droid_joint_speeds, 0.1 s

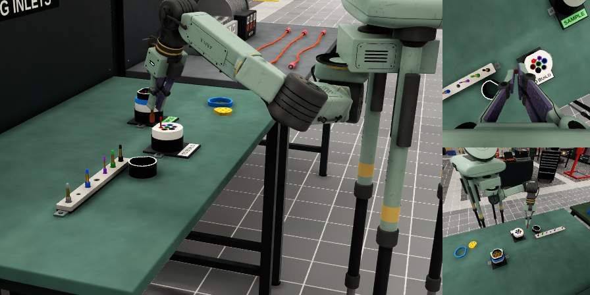R joints -70 101 63 111 69 88 -1, 689 32 1000, 26 -27 -93, -72 -70 0, 5. Torso joints 587. Base. Camera 546 1578 1460, -1 -94 -35, -100 1 2

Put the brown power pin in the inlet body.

[0.10, -0.08, 0.04, 0.25, -0.02, -0.05, 0.10, 1.00, 0.000, 0.000, 0.000, 0.00]
